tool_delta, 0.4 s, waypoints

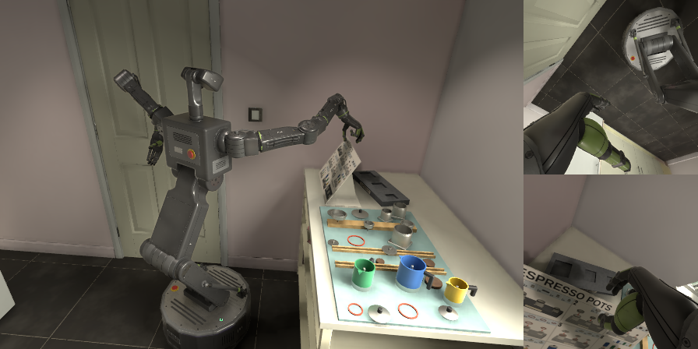R 478 499 1526, 0 100 1, 97 1 -23, 45, tips 15 17 124, 23 77 125, 6 77 125, -10 40 66, -22 39 60. L -591 623 1564, -21 29 -93, 8 -94 -32, 96, tips 15 12 123, 21 -106 124, 4 -106 125, -13 -107 122, -28 -104 102. Base. Camera 785, 1 42 91, 100 -2 0

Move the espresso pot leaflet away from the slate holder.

R493501505500500500488t500510500i500491500m500491500r500500500l500500501 L500500500 B500500500
